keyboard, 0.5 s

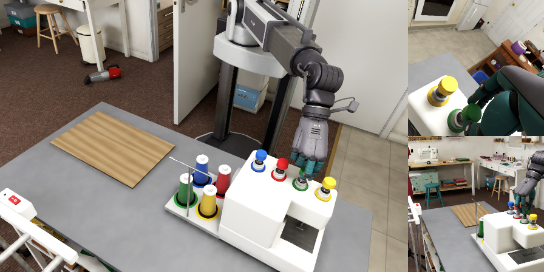R 294 520 489, 1 100 0, -23 0 -97, 22, tips 14 27 122, 23 63 123, 6 65 122, -8 28 64, -17 31 57. Base. Camera 798, 4 65 76, 100 -6 0

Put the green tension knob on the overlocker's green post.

> a2 e56 x15
